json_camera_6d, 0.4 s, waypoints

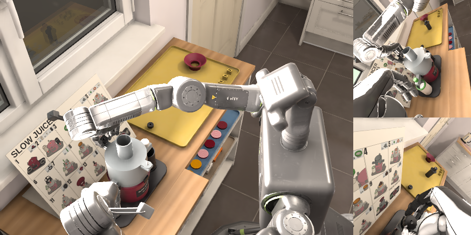R -229 71 1203, 0 67 74, 34 -69 63, 18, tips 16 30 124, 24 64 125, 6 63 125, -10 43 56, -22 42 51. L -149 227 882, 0 67 74, 7 74 -67, 32, tips 15 -23 124, 24 -70 125, 6 -70 125, -10 -40 66, -22 -39 59. Base. Camera 1957, 0 -68 -74
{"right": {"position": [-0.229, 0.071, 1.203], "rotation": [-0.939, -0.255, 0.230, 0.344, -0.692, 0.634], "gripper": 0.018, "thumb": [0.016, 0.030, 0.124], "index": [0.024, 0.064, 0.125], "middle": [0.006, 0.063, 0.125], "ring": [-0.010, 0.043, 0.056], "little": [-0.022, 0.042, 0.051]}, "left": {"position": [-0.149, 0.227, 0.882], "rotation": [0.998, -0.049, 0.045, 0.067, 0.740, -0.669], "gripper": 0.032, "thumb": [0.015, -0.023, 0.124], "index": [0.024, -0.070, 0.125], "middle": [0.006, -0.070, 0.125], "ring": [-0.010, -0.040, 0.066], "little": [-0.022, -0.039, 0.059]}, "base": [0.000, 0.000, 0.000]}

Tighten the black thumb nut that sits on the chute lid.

{"right": {"position": [-0.229, 0.069, 1.203], "rotation": [-0.940, -0.255, 0.228, 0.341, -0.694, 0.634], "gripper": 0.003, "thumb": [0.017, 0.048, 0.118], "index": [0.022, 0.055, 0.122], "middle": [0.005, 0.055, 0.121], "ring": [-0.010, 0.043, 0.056], "little": [-0.021, 0.041, 0.052]}, "left": {"position": [-0.149, 0.227, 0.882], "rotation": [0.998, -0.047, 0.047, 0.066, 0.741, -0.669], "gripper": 0.032, "thumb": [0.015, -0.023, 0.124], "index": [0.024, -0.070, 0.125], "middle": [0.006, -0.070, 0.125], "ring": [-0.010, -0.040, 0.066], "little": [-0.021, -0.039, 0.059]}, "base": [0.000, 0.000, 0.001]}
